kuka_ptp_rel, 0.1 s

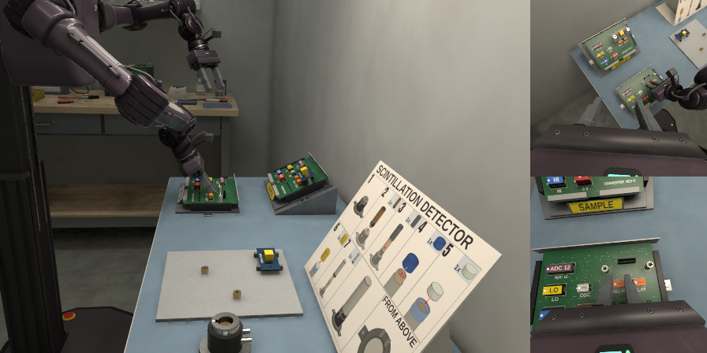R joints 53 20 -97 93 -42 -65 -44, 456 -1 846, 55 -1 -84, -1 -100 0, 20. L joints 95 75 -86 127 -67 0 -78, 469 211 1139, 38 -33 -87, -65 -76 0, 60. Torso joints 843. Base. Camera 438 -1280 1321, 14 94 -32, 99 -13 4

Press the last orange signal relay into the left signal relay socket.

R: GRIP(34.6)
